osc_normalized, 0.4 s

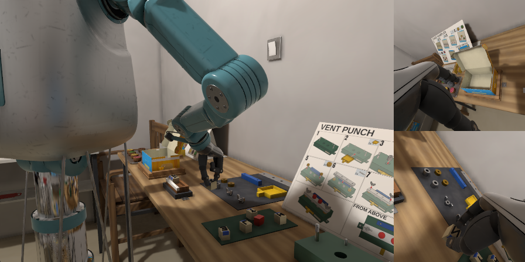R 296 -313 96, 0 0 -100, 90 -44 0, 10, tips 15 28 124, 15 63 125, 7 43 64. L 404 68 342, 0 0 -100, -100 0 0, 96, tips 15 12 123, 21 -106 124, 4 -106 125. Base. Camera -504 -581 370, 92 36 -14, 36 -93 -2

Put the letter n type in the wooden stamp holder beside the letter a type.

[0.296, 0.465, 0.001, 0.001, 0.004, -0.232, 1.00, 0.000, 0.000, 0.000, 0.000, 0.000, 0.000, 0.000, 0.006, -0.009, 0.000, 0.000, 0.000, 0.000, 0.000, 0.000, -1.00, 0.000, 0.000, 0.000, 0.000, 0.000, 0.000, 0.000, 0.000, 0.000, 0.000, 0.000, 0.000]
